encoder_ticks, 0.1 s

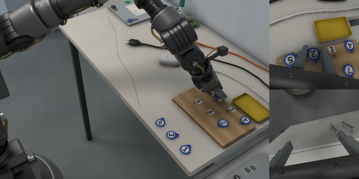R joints 131 -17 -122 76 -53 48 -172, 504 85 118, 0 0 -100, 0 100 0, 110. L joints -34 122 3 87 -50 -9 -8, 486 763 46, 25 56 -79, 91 -42 0, 31. Torso joints 605. Camera 954 127 755, -61 39 -69, 54 84 -1
3535,1853,654,2912,1442,2594,88,110,1663,3435,2076,3032,1475,1941,1960,31,605

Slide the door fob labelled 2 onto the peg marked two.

3535,1853,654,2912,1442,2594,88,110,1657,3435,2079,3033,1477,1939,1963,0,605
